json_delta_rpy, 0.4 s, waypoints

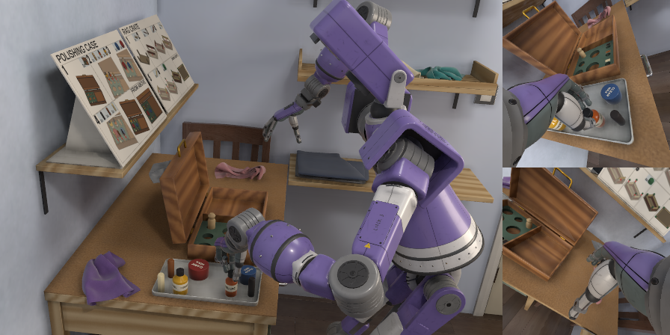R 310 -454 232, 0 0 -100, 100 0 0, 96, tips 15 -12 123, 21 106 124, 4 106 125, -13 107 122. L 433 148 73, 0 0 -100, -46 89 0, 26, tips 15 -27 125, 24 -68 125, 6 -68 125, -10 -40 66. Base. Camera 367 1209 826, 3 -92 -39, -100 -5 5

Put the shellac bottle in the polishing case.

{"left": {"position": {"x": 0.1, "y": 0.1, "z": 0.1}, "grip": 0.11, "thumb": {"thumb_x": 0.1, "thumb_y": -8.9, "thumb_z": 0.0}, "index": {"index_x": 0.0, "index_y": 7.6, "index_z": 0.0}, "middle": {"middle_x": 0.0, "middle_y": 7.6, "middle_z": 0.0}, "ring": {"ring_x": 0.0, "ring_y": -0.2, "ring_z": -0.1}}, "base": {"forward": 0.2, "left": -0.1, "turn_left": 0.0}}
